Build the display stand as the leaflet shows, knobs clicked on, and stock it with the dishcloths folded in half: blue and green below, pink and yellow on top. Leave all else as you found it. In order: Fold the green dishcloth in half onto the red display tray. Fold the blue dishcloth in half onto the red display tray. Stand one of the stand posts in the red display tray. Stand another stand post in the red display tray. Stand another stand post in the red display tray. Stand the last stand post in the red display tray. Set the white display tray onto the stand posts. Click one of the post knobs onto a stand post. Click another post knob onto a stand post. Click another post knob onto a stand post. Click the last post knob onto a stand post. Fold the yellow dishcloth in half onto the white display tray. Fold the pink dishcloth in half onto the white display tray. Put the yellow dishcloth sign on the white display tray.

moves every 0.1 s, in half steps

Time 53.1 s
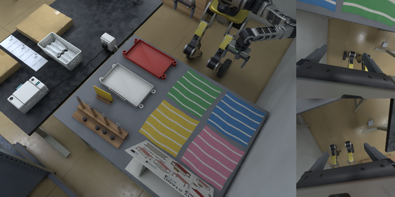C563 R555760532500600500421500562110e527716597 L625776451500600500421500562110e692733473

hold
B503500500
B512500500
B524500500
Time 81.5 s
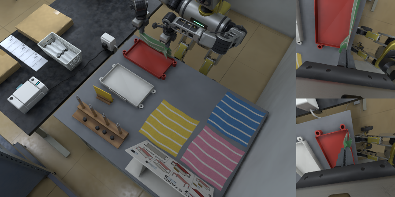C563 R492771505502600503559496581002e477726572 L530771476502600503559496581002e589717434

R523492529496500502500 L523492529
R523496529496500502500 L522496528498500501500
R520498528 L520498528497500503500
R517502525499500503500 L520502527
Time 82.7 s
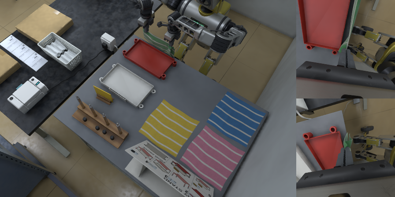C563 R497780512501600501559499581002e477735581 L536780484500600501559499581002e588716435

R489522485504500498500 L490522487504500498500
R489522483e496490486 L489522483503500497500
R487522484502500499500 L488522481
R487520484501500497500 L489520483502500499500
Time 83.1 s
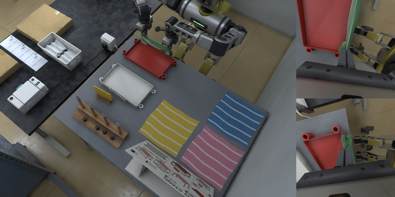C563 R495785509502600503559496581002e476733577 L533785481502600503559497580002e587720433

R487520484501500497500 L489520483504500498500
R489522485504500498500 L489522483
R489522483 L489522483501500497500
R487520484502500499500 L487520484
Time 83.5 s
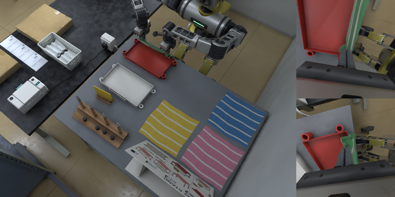C563 R493789505503600505559494580002e474733573 L531789477503600505559494580002e586724431

R487518484502500499500 L487520484504500498500
R486516482503500497500 L488516481506500498500e498512494
R486514482505500496500 L488514481505500496500
R486514482505500496500 L486512482505500496500
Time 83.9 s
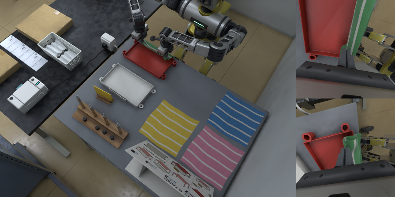C563 R489793501506599508559490580002e473732568 L528793473506599508559490580002e585727430

R485512480506500498500 L485512480505500496500
R485510480506500498500e494506470 L487512479505500496500
R488510481505500496500e493510473 L488510481505500496500
R486510482505500496500 L485510480505500496500
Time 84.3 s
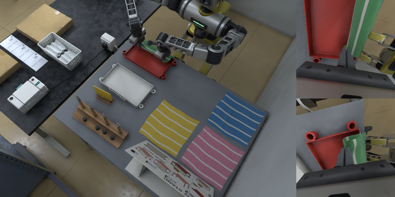C563 R486796497509599512558485580002e472733562 L525796469509599513559485580002e584732429

R485510480507500495500 L485510480505500496500
R485510480507500495500 L486512482507500495500
R485510480506500498500 L485510480506500498500
R486510482506500498500 L487510479506500498500
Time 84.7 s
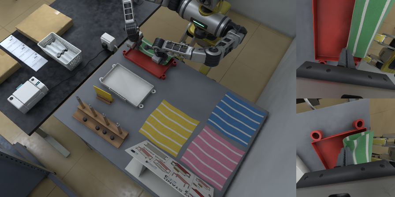C563 R483798493512598516558480579002e471733555 L522798465512598517558480579002e582736429

R486508482505500496500 L488508481505500496500
R486508482505500496500 L486508482505500496500
R486508482505500496500 L486508482505500496500
R488508481506500498500 L486508482505500496500
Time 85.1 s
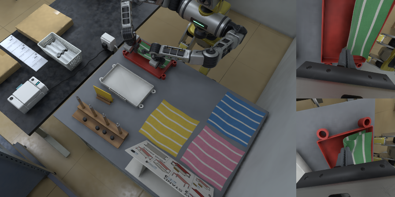C563 R480800488516597521557474578002e471733548 L518800460515597521557474578002e580740430

R486508482506500498500 L488508481505500496500
R486508482505500496500 L488508481505500496500
R489508483505500496500 L489510483505500496500
R490510487506500498500 L489510485505500496500
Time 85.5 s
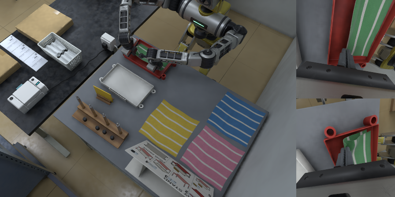C563 R477802484519595525556469577002e471735542 L516802456518595525556469577002e577743431

R491510489504498498500 L491510489
R492510490504500498500 L492510492504500498500
R492508492504500498500 L494508492
R496506495 L497506493502500499500
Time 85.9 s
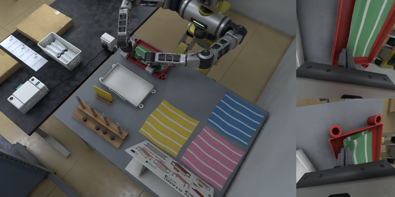C563 R476804482520594528555466576002e472736537 L514804454520594528556466576002e575746433

R497504499 L498504496
R497502499500500500500
hold
R500500500
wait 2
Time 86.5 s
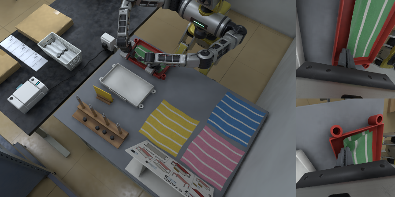C563 R475804482520594528555466576002e472736537 L514804454520594528556466576002e575747433

hold
R500500500500500500515 L500502500500500500516
hold
hold
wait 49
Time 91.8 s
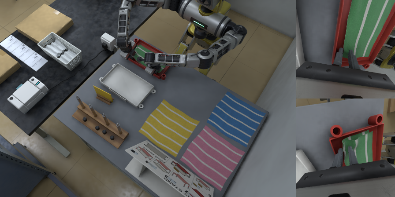C563 R475804482520594528555466576017e472736537 L514804454520594528556466576018e575747433

R499496498 L500496500e497490503
R499492498 L499492498
R497486497e505486496 L496484495
R495480493e506484493 L495478493
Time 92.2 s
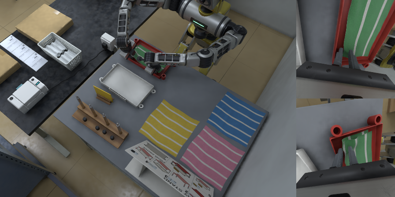C563 R475803482520594528555466576017e472735536 L514803454520594528556466576018e575745434

R494474492 L495474493
R494470492 L496470491
R499470492 L501468487
R505472491500500500508 L510470483499500498508
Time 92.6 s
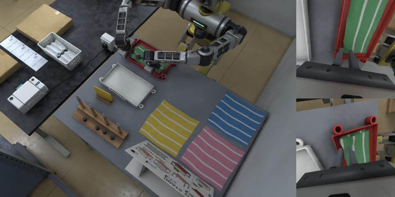C563 R474797480520594528555466576017e473733535 L513797452520594528556466576018e574742435

R514472488494502502500 L526472474496500502500
R522472486492504506509 L541472468492502506515
R532474484490504508500 L556474462489504509500e564466452
R536476483489502509505 L565478458489504509505e575466452
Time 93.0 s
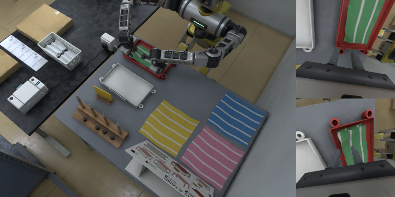C563 R479790477517596522558472576035e474729536 L521790444516596522558473577035e584736427

R539480484488502507500 L570482454490502506500e579472456
R540484481490502506500 L570488454492502506500e577480462
R540490481493502505500 L571494453493502505500e579488465
R540494481495500504500 L573500452494500502500e578496470
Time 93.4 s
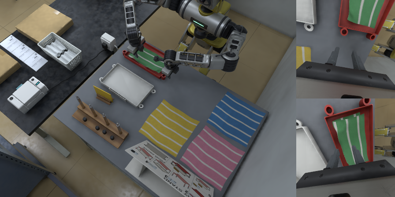C563 R488786473512598515561481577040e476725536 L537787434511598515561481577040e603732418

R537498480495500504500 L573504452496500502500e579498476
R537500480494500502500 L573506452496500502500
R537498480494500502500 L574506454494500502500
R537498480495500504500 L571506453495500504500
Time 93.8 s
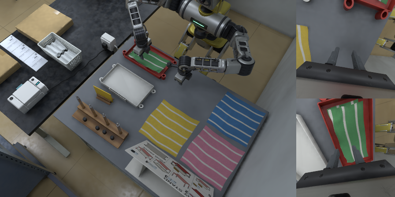C563 R496786468509599511561486578040e478724533 L554788423509599511561486578040e621732413

R537500478495500504500 L571508453495500504500
R539500479495500504500 L573508452494500502500e577508498
R539498479494500502500 L573506452494500502500e575508504
R537498480494500502500 L573506452494500502500e577514507
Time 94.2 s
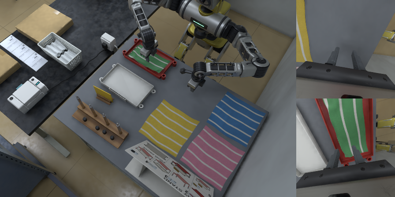C563 R505786464506600507561491578040e480722528 L570790413506600507561491578040e639735412

R537500480495500504500 L573506452495500504500e574518511
R537498480495500504500 L574506454497500503500e571518514
R537498480494500502500 L574506454496500502500
R537500480494500502500e521486476 L571508453494500502500
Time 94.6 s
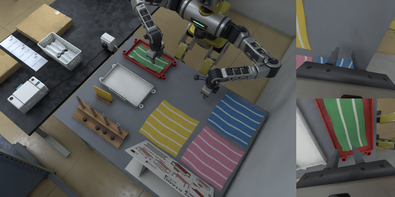C563 R513786459503600503562495579040e484720523 L587791402503600504562495579040e655739415

R535500481495500504500 L568510455494500502500
R534498482495500504500 L563512459494500502500
R526498485 L555518464496500502500
R520498490498500501500 L544526471498500501500
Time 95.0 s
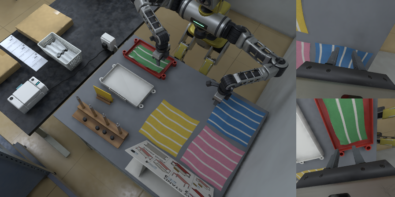C563 R520785455501600500562499579040e488717518 L600794393501600501562499579040e667745419

R514500492 L534532477498500501500
R511500495 L525536483
R509500496 L521536487
R506500498 L517530489
